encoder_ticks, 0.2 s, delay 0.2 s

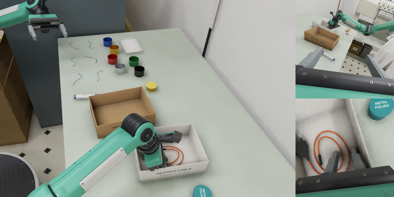R joints 40 38 -30 80 -149 80 39, 736 -433 764, 43 -18 -89, -38 -92 0, 33. L joints 21 46 -16 109 122 -66 126, 523 189 950, 6 -98 -16, -99 -9 15, 110. Torso joints 562. Camera 459 -767 1457, 36 63 -69, 89 -44 6
2503,2476,1708,2956,347,2964,2487,33,2283,2576,1864,3289,3438,1297,3481,110,562

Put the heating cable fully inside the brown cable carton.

2503,2477,1708,2957,348,2966,2487,0,2283,2576,1864,3289,3438,1297,3481,110,562
